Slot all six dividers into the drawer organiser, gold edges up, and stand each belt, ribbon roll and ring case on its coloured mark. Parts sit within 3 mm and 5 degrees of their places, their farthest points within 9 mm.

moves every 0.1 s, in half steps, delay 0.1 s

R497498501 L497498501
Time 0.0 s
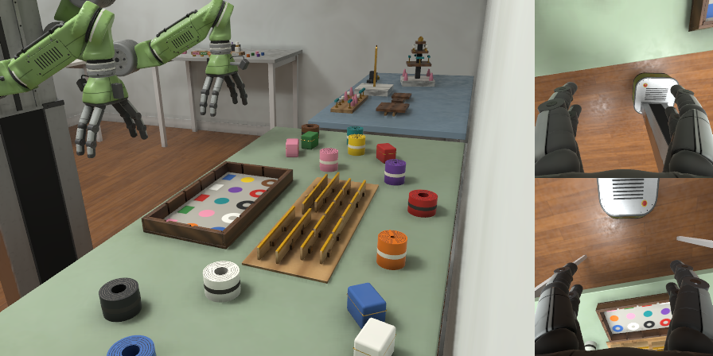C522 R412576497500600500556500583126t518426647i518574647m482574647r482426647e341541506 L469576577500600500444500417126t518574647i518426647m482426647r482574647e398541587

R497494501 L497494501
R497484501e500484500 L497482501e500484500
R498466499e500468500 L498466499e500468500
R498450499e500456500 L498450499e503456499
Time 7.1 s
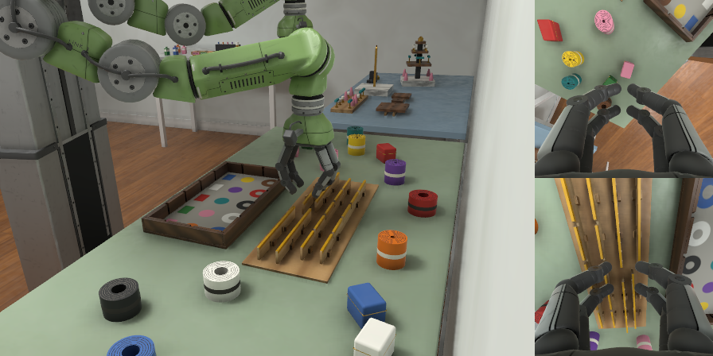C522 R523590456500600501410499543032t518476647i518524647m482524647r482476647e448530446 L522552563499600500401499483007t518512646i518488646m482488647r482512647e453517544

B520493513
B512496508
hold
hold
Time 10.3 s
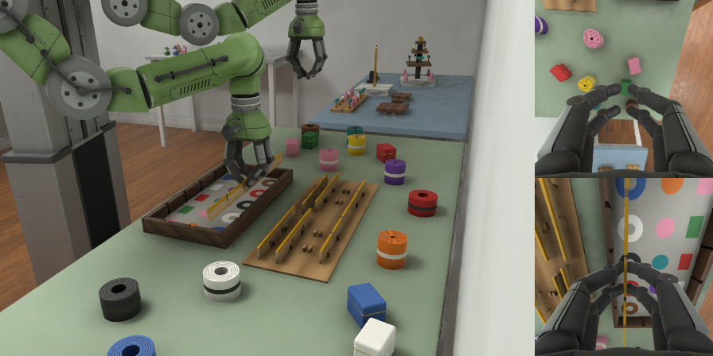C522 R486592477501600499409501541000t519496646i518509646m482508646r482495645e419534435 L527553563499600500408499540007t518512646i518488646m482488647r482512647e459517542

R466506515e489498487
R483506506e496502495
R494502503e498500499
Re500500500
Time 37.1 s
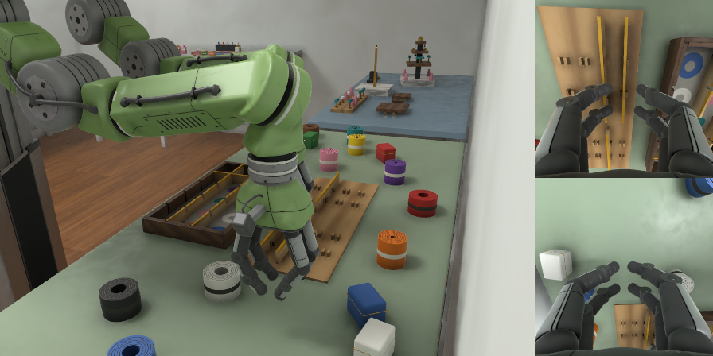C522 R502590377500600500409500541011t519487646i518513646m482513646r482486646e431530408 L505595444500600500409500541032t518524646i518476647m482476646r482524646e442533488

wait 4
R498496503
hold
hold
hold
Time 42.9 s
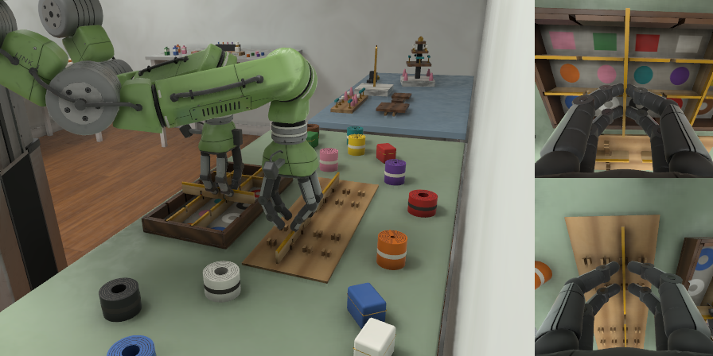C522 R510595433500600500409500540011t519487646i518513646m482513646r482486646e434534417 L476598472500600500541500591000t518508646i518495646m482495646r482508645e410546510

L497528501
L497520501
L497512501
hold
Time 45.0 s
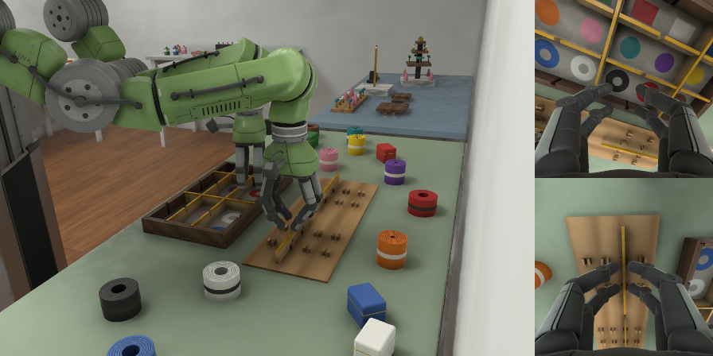C522 R510596433500600500409500540011t519487646i518513646m482513646r482486646e434533417 L494595481499600500500500600031t518524646i518476646m482476647r482524647e422544507

L555498529501460498500
L556498528501460498500
L557498529501460498500
L557498529499462497500
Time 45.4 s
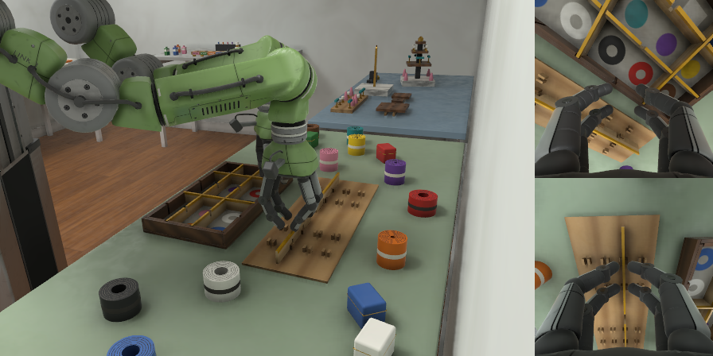C522 R509595433500600500409500540011t519487646i518513646m482513646r482486646e434533417 L505595487499600500472500596031t518524646i518476646m482476647r482524647e432542506

L556500530499462497500
L555500529500460500500
L555498529501460498500
L556496528501460498500
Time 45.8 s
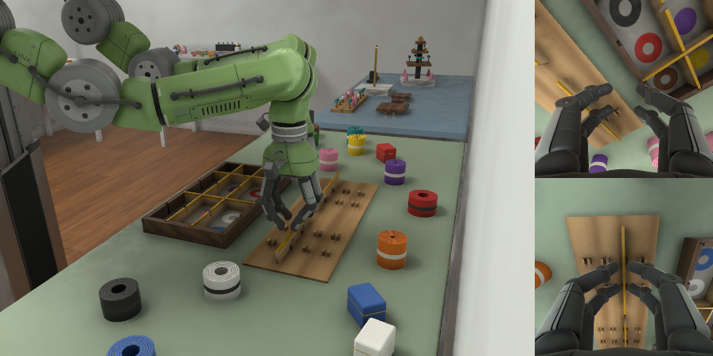C522 R510595433500600500409500540011t519487646i518513646m482513646r482486646e433533417 L517595493499600500446500584031t518524646i518476646m482476647r482524647e442538506

L556498528501460498500
L557496529501460498500
L555498529499460497500
L556498530499460497500
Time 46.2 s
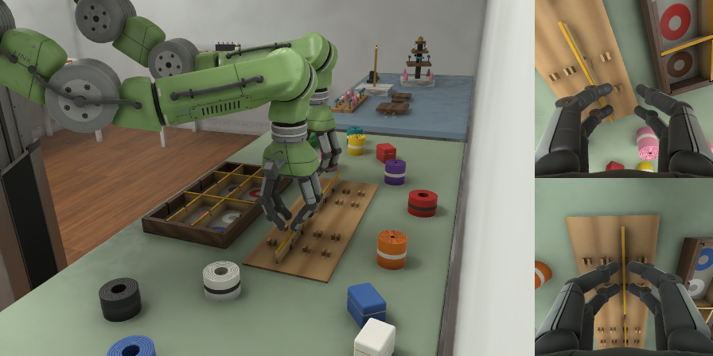C522 R510595432500600500409500540011t519487646i518513646m482513646r482486646e433533417 L529595499500600500425500566031t518524646i518476646m482476647r482524647e453533507

L555498529501462498500
L552498526501464498500
L541498521501470498500
L526498515498480499500
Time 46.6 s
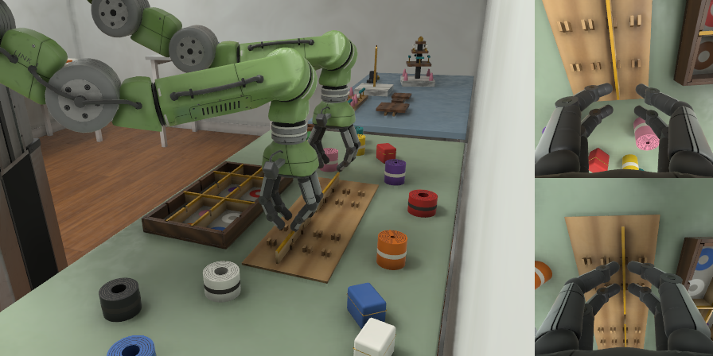C522 R510595433500600500409500540011t519487646i518513646m482513646r482486646e433533417 L540596504500600500411500545031t518524646i518476646m482476647r482524647e463527509

L511496509498490499500
hold
L498498499501500498500
hold
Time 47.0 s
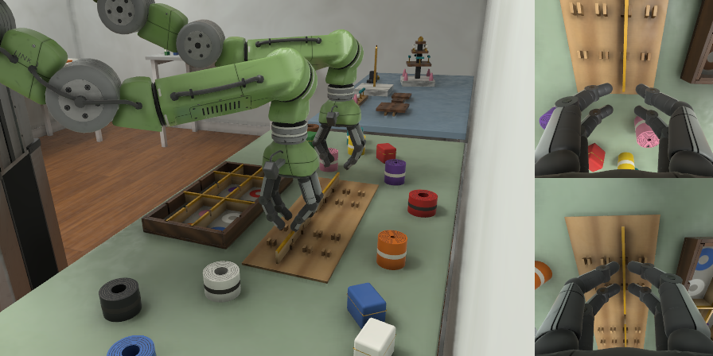C522 R509595433500600500409500540011t519487646i518513646m482513646r482486646e433533417 L542595505500600500409500541031t518524646i518476646m482476647r482524647e465525509

hold
hold
hold
L493498492
L488498481
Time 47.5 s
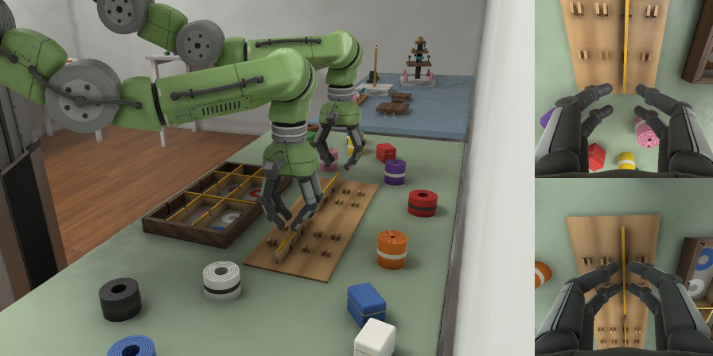C522 R510596433500600500409500540011t519487646i518513646m482513646r482486646e433533417 L542595505500600500409500541031t518524646i518476646m482476647r482524647e464525509

L480498463
L474498450
L470498441
L473498443e485512478
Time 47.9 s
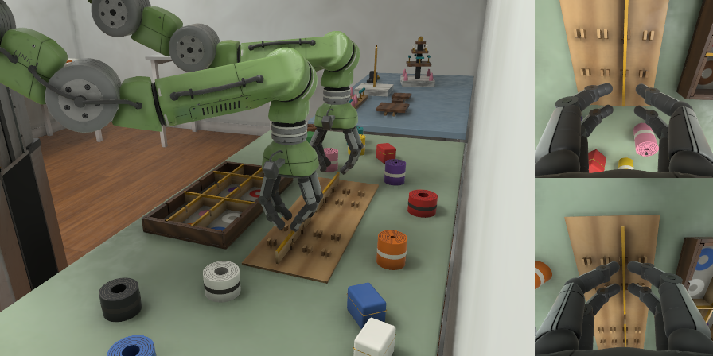C522 R509595433500600500409500540011t519487646i518513646m482513646r482486646e433533417 L537595495501600500409500541031t518524646i518476646m482476647r482524647e460528505

L478500455e489510482
L486500473e495504488
L491500488e500500496
Le504498498
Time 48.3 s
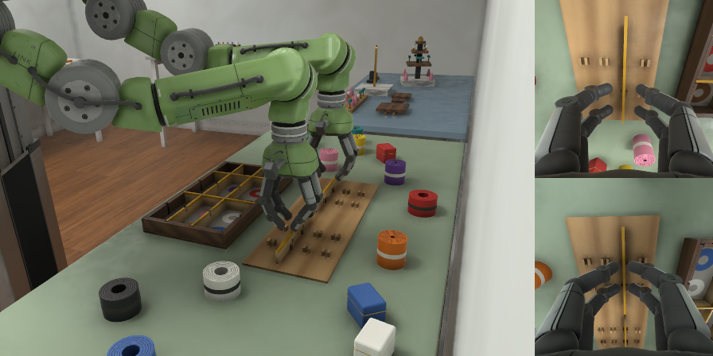C522 R510595432500600500409500540011t519487646i518513646m482513646r482486646e433533417 L535595489500600500409500541031t518524646i518476646m482476647r482524647e458529502

hold
hold
L499508502t500498500i500502500m500504499r500497500
L499518502t500496500i500504500m500506499r500495500
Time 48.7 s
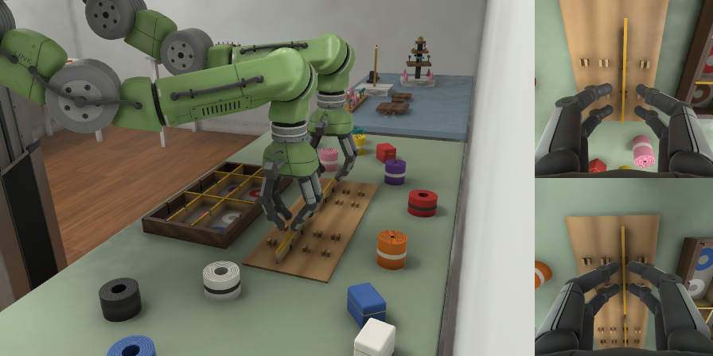C522 R510595433500600500409500540011t519487646i518513646m482513646r482486646e433533417 L534596489500600500409500541031t518523646i518476646m482477647r482524647e458529503

L497526501t500496500m500506500r500495500
L497528501t500496500i500504500m500504500r500495500
L497524501t500496500i500504500m500504500r500495500
L498514499t500496500m500505500r500495500
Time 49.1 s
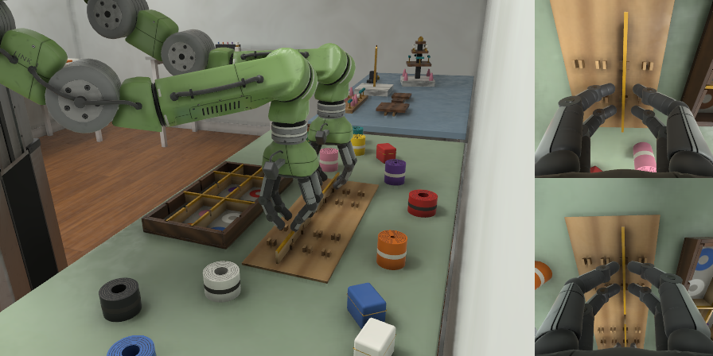C522 R510596432500600500409500540011t519487646i518513646m482513646r482486646e433533417 L534602489500600500409500541021t518518646i518481646m482482646r482518647e459530502

Lt500496500i500504500m500505500r500495500
L497500501t500496500i500504500m500505500r500495500
Lt500496500m500505500r500495500
Lt500496500i500504500m500505500r500495500
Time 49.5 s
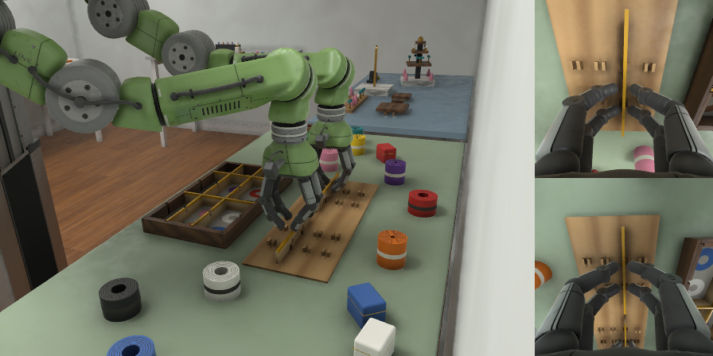C522 R510595432500600500409500540011t519487646i518513646m482513646r482486646e433533417 L534603489500600500409500541012t518513646i518485646m482488647r482512647e459530502

Lt500496500i500504500m500505500r500495500
Lt500496500m500505500r500495500
L497494501t500496501i500504501m500505500r500495500
L497484501500502500500t500496500i500504500m500500499r500500499
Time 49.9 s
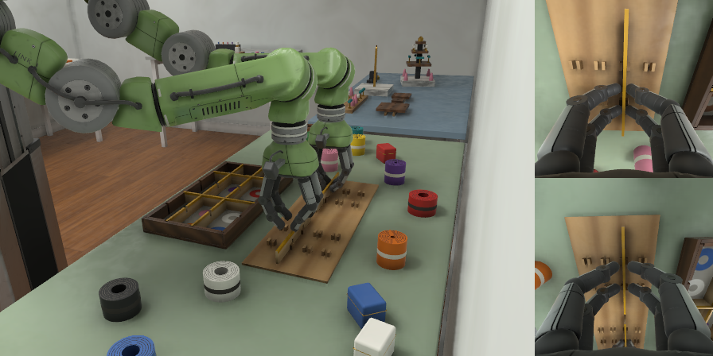C522 R510595432500600500409500540011t519487646i518513646m482513646r482486646e433533417 L534602489500600500409500541004t518509647i518489646m482491648r482509648e459530502

L491462499500506500500t500495500i500504500m500500499r500500499
L482444499500514500500t500500499
L468450500500524500500t500487493i500519491m500521490r500479490
L458470501499534502500t500475484i500535477m500537476r500463476
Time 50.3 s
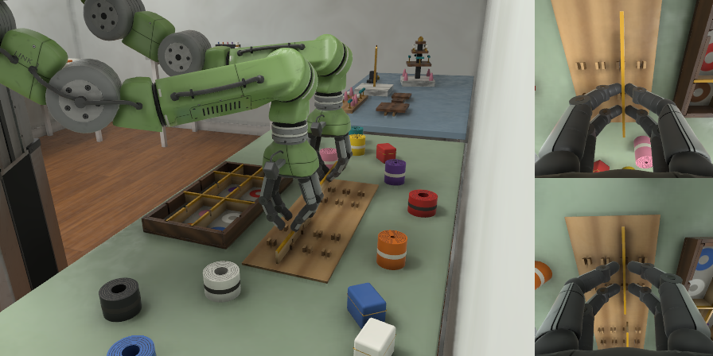C522 R510596432500600500409500540011t519487646i518513646m482513646r482486646e433533417 L532594488501600500413501549000t518507647i518491647m482492646r482508646e455531503

L452490500501540503500t500466476i500544464m500546463r500454463
L452498500501542503500t500468477i500543465m500545464r500455464
Re502498501 L452500500500542500500e460528505
L452498500500540500500t500469478r500456465
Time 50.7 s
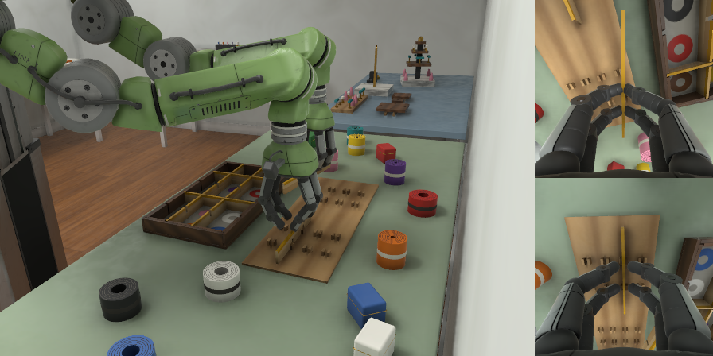C522 R510595433500600500409500540011t519487646i518513646m482513646r482486646e433533417 L522592488500600500431500572000t518505645i518492646m482493646r482506646e446535504

L450500499502540501500
L450500499501540503500
L452500500499542502500
L452498500499542502500
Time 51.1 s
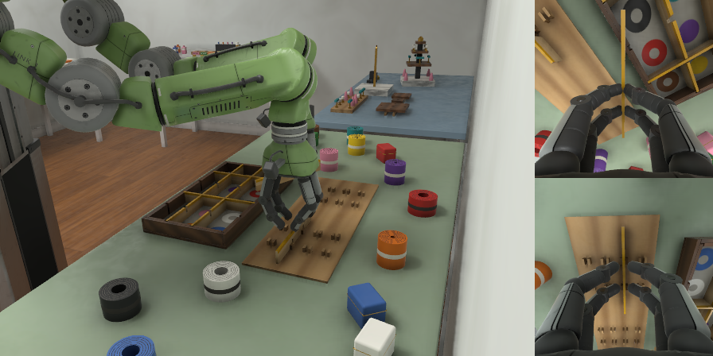C522 R509595432500600500409500540011t519487646i518513646m482513646r482486646e433533417 L512592488500600500454500589000t519505645i518492646m482493646r482506646e438539505

L452498500500540500500
L452500500500540500500
L450502499500540500500
L452500500502542501500
